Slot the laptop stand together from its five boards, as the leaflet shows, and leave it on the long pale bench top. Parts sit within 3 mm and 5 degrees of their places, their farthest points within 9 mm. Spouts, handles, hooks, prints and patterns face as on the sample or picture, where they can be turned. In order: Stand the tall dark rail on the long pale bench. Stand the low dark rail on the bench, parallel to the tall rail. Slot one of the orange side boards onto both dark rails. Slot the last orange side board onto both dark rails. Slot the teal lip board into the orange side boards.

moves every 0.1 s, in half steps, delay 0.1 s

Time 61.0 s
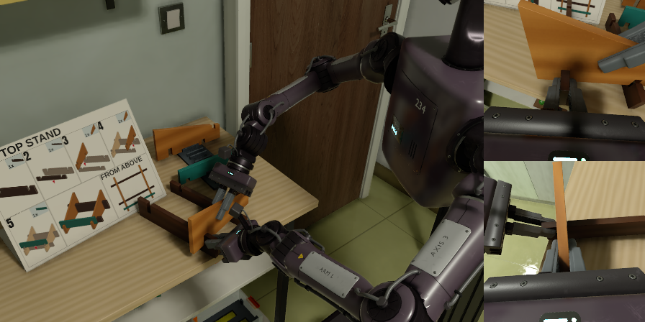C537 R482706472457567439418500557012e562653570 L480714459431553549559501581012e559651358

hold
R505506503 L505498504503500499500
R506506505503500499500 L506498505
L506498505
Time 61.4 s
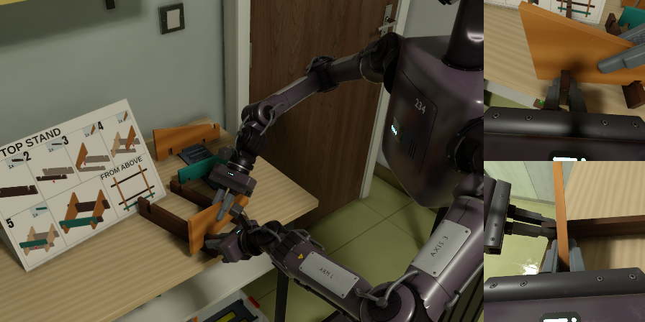C537 R483706472457567439418500557012e562653571 L480714459431554549559501581012e559651358

R505506503 L505498504503500499500
R505512503
R504518502
R504522500
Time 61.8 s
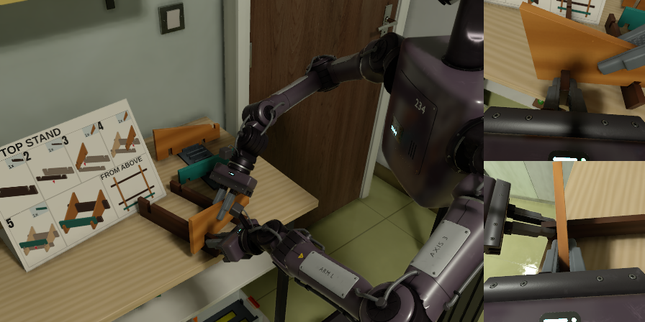C537 R483706472457567440418499558012e562653571 L481714460431554549558500581012e559651359

R504520500
R504516502
hold
hold
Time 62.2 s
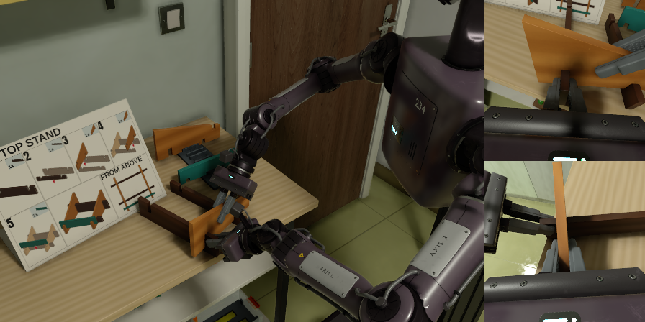C537 R483709472457567440418499558012e563654570 L481714460431554549558500581012e559651359

hold
R504514500 L502500501504500500500
R504520500
R504522500
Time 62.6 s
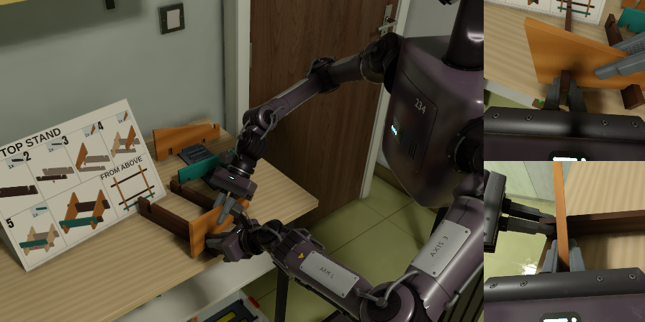C537 R483710472457567440418499558012e563654570 L481714460431553549558499582012e559652359

R504522500
hold
hold
hold
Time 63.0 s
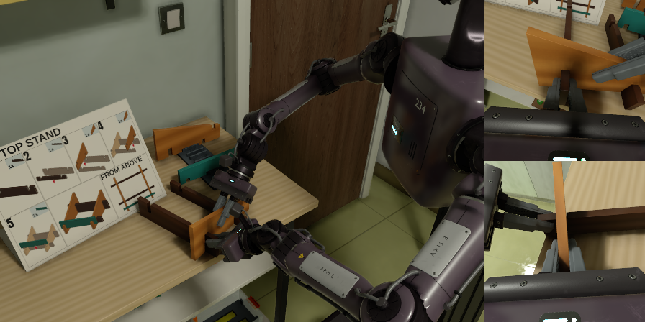C537 R483712472457568440418500558012e563655570 L481714460431553549558499582012e559652359

R504510502
R504514502
hold
hold
R504506502
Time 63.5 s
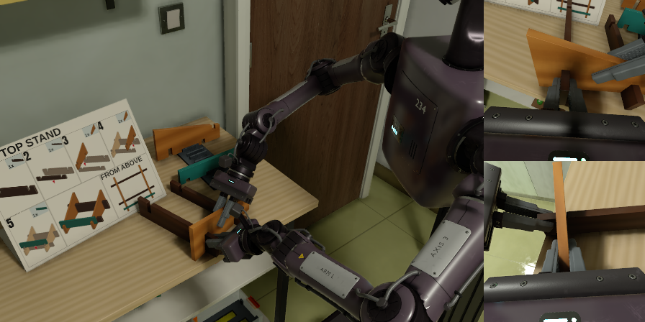C537 R483712472458568440418500558013e563655570 L481714460431553549558499582012e559652359

R504504500501500498524
R504502500
hold
hold
hold
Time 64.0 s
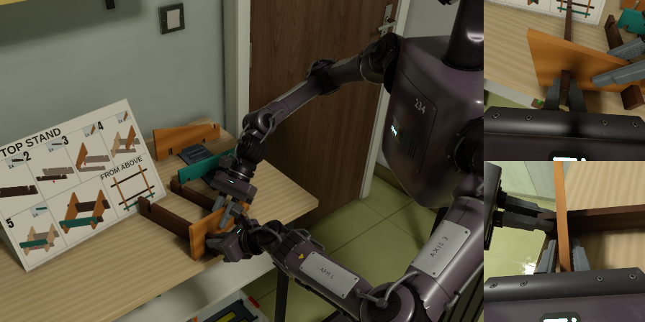C537 R483713472458568440418500558029e563655570 L481714460431553550558499582012e559652359

hold
R502496501
R502482501
R502464501
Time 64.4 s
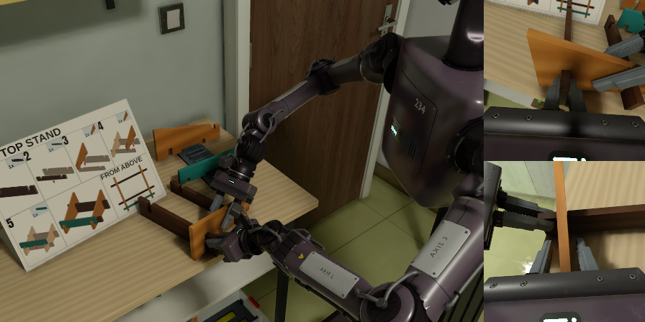C537 R483712472458569440418500558037e563655570 L481714460431553550558499581012e559652359

R503440504498504499500
R504424515498508495500
R499422542498518490500
R492430570497528487509
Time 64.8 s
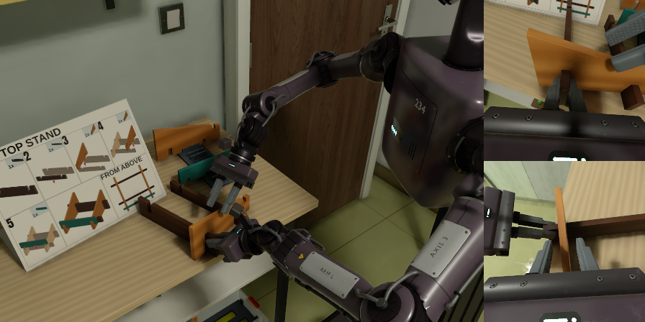C537 R483698475457569442421503561037e562650572 L481714460431553550558499581012e559652359

R485452590500532491500
R475472601503532495500
R468484607505532494500
R465486608507532495500
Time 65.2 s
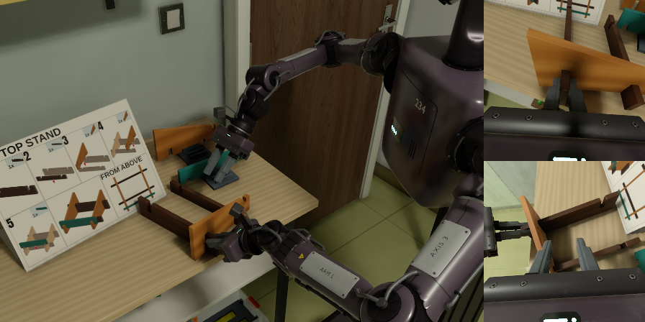C537 R479689496449572454439507579044e567638580 L481714460431553550558499581012e559652359

R465486608509532495500
R465484608509530495500
R463482607506528496500
R462482604506524496500
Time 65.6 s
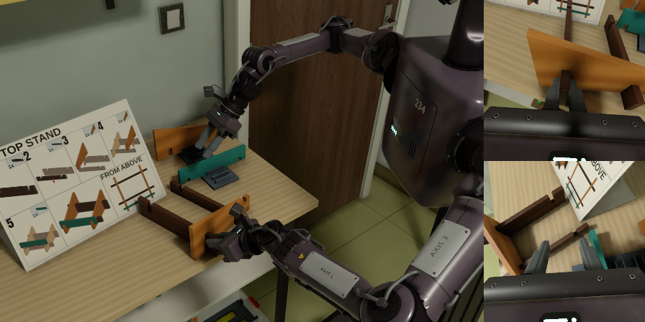C537 R471686520443577471459505591046e571628584 L481714460431553550558499581012e559652359

R463482602507520495500
R463482598507518495500
R470484583506514496500
R476486566506510496500
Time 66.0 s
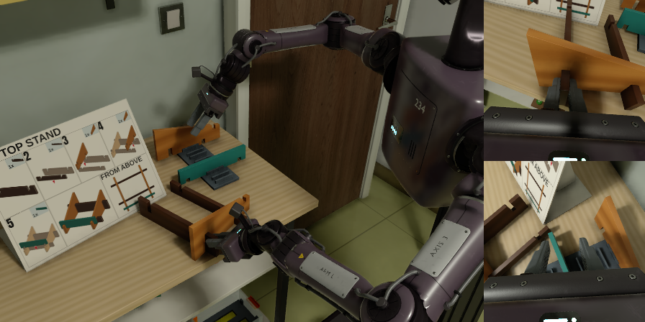C537 R462682542442580483473502596046e571626585 L481714460431553550558499581012e559652359

R484490546504508497500
R491494527
R497496514503502499500
R501496507
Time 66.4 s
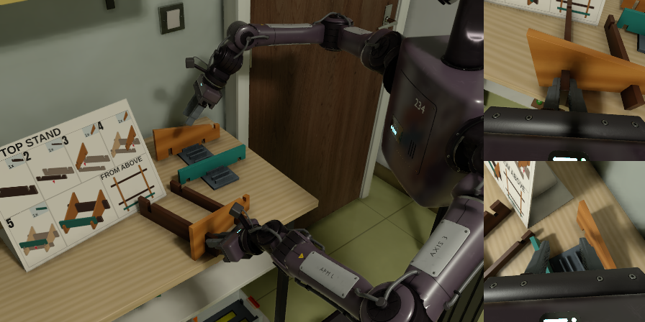C537 R459681552443581487478500598046e569627584 L481714460431553550558499581012e559652359

R502498501500502500500
hold
hold
R501504507500494500511
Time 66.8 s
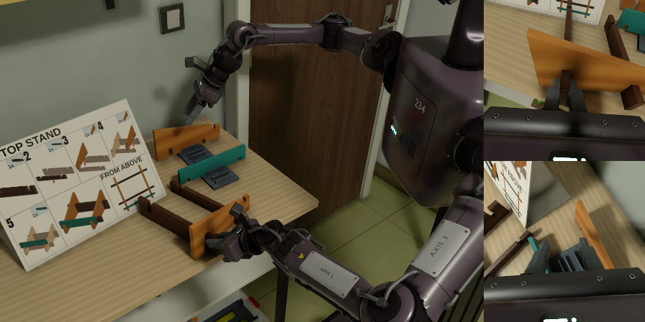C537 R459681552443581488479500598046e569627584 L481714460431553550558499581012e559652359

R499512515501488498500
R496520527502484496500
R491528536504478495500
R491534545504472495500
